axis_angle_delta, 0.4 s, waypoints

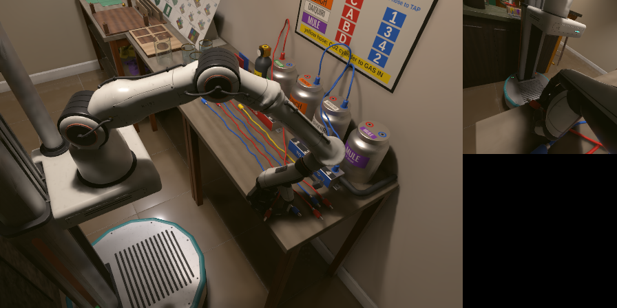R 470 -281 -2, -25 -22 -94, -70 72 1, 13, tips 25 42 154, 24 91 157, 9 62 105, -14 57 94, -31 55 85. Base. Camera 69 -696 866, 36 59 -72, 87 -50 2

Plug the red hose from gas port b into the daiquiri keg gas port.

position: 0.0 0.0 -0.3; gripper: 0.7; thumb: 0.0 0.4 0.0; index: 0.1 -0.6 0.0; middle: 0.0 0.0 -0.1; ring: 0.0 0.0 -0.1; little: 0.0 0.0 0.0
base: 0.0 0.0 0.0
